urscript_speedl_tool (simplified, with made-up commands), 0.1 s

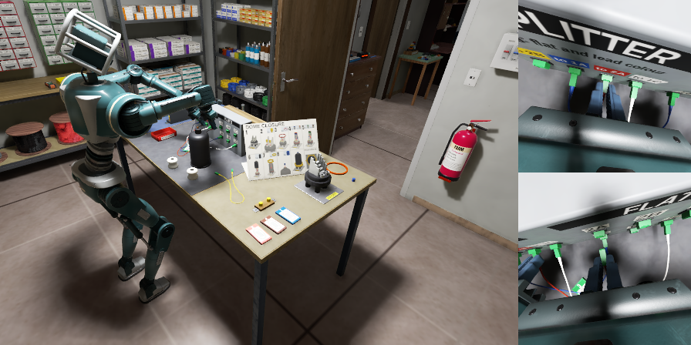R -244 743 1611, 23 94 24, 68 2 -73, 8. L -329 783 1743, 38 87 33, 67 -1 -74, 8. Base. Camera 884, 2 55 84, 100 -3 0

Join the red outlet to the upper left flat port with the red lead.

right: speedl(in_tool([0.016, 0.011, 0.016, 0.00, 0.00, 0.00]), a=5)
right: rq_move(255)
left: speedl(in_tool([0.000, 0.000, 0.000, 0.00, 0.00, 0.00]), a=5)
left: rq_move(209)
set_base([0.000, 0.000, 0.00])
